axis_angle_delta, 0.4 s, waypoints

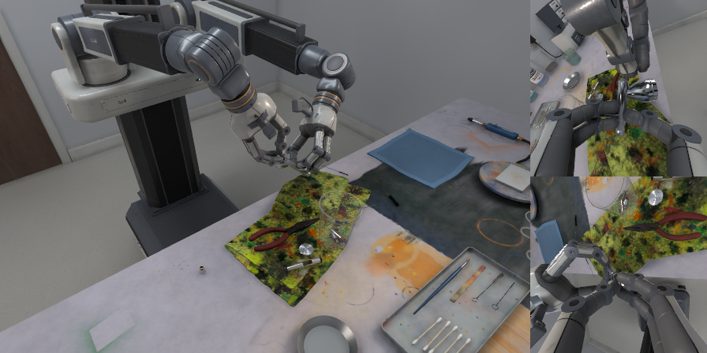R 690 -3 146, 7 44 -89, -7 -89 -45, 0, tips 0 -6 145, 12 6 147, -12 4 146. L 719 36 101, 32 -73 -60, -89 -3 -45, 4, tips 0 14 130, 12 -7 131, -12 -7 131. Camera 1149 -351 543, -65 44 -62, 59 81 -3

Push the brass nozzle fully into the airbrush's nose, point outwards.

right position: 0.0 0.0 -0.1; gripper: 0.0; thumb: 0.0 0.3 -0.1; index: 0.0 -0.5 -0.2; middle: 0.0 -0.2 -0.1
left position: 0.0 -0.1 0.1; rotation: -0.55 0.06 -0.84 0.1; gripper: 0.0; thumb: 0.0 -1.9 -1.3; index: 0.0 1.7 -1.4; middle: 0.0 1.6 -1.0
